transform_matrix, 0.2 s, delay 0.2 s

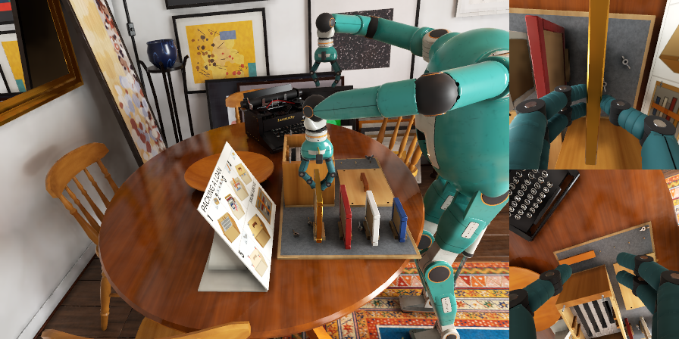R 439 -289 339, -1 -1 -100, -96 27 0, 50, tips 0 -34 145, 12 33 147, -12 33 147. L 511 286 185, -1 -1 -100, 100 -2 -1, 9, tips 0 13 144, 12 -13 146, -12 -13 146. Base. Camera 567 1273 736, 12 -89 -44, -99 -8 -9
right matrix: -0.272 -0.962 -0.008 0.439 -0.962 0.272 -0.009 -0.289 0.010 0.005 -1.000 0.339; gripper: 0.050; thumb: 0.000 -0.034 0.145; index: 0.012 0.033 0.147; middle: -0.012 0.033 0.147
left matrix: 0.020 1.000 -0.011 0.511 1.000 -0.020 -0.006 0.286 -0.006 -0.011 -1.000 0.185; gripper: 0.009; thumb: 0.000 0.013 0.144; index: 0.012 -0.013 0.146; middle: -0.012 -0.013 0.146
base: 0.000 0.000 0.000

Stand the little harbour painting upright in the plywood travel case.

right matrix: -0.272 -0.962 -0.008 0.439 -0.962 0.272 -0.009 -0.290 0.011 0.006 -1.000 0.339; thumb: 0.000 -0.035 0.146
left matrix: 0.020 1.000 -0.013 0.515 1.000 -0.020 -0.005 0.271 -0.005 -0.013 -1.000 0.294; gripper: 0.000; thumb: 0.000 -0.014 0.127; index: 0.012 0.011 0.134; middle: -0.012 0.011 0.134
